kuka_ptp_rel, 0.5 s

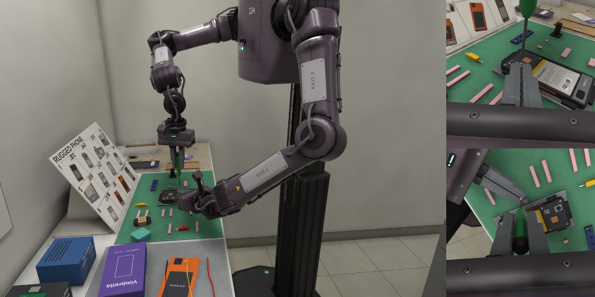R joints 77 18 -107 101 -71 -17 -67, 367 -26 187, 0 0 -100, 86 -51 0, 14. L joints 6 30 -57 72 -18 32 -171, 363 -21 84, 31 -93 -21, -95 -31 0, 1. Torso joints 936. Base. Camera 504 862 562, -30 -89 -34, -95 32 0

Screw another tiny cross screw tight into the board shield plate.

R: PTP_REL {A1 -0.42, A2 -0.14, A3 -0.34, A4 -0.57, A5 0.53, A6 -0.29, A7 -0.46}
R: GRIP(0.0)
L: GRIP(4.1)
